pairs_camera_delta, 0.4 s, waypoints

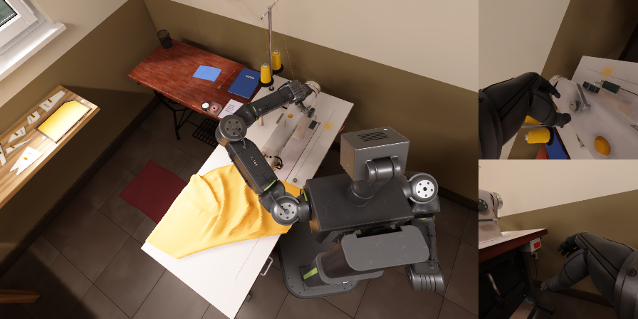R 627 94 1239, -50 -28 82, 47 -88 -2, 64, tips 13 1 105, 17 78 105, 3 77 106, -11 78 102, -23 79 90. L 273 -263 1141, -5 22 98, -75 63 -18, 22, tips 12 -15 105, 12 -64 105, 5 -36 62, -8 -34 55, -18 -33 50. Base. Camera 1945, -12 -46 -88

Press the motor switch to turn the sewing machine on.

R: position x=-1 y=+0 z=+0 thumb thumb_x=+0 thumb_y=+0 thumb_z=+0 index index_x=+0 index_y=+0 index_z=+0 middle middle_x=+0 middle_y=+0 middle_z=+0 ring ring_x=+0 ring_y=-1 ring_z=+0 little little_x=+0 little_y=+0 little_z=+0 | L: position x=-62 y=-7 z=+8 rotation rx=+13.6 ry=+14.2 rz=-12.3 grip=-1 thumb thumb_x=+0 thumb_y=+0 thumb_z=+0 index index_x=+0 index_y=+0 index_z=+0 middle middle_x=+0 middle_y=+0 middle_z=+0 ring ring_x=+0 ring_y=+0 ring_z=+0 little little_x=+0 little_y=+0 little_z=+0 | base forward=+0 left=+0 turn_left=+0.0
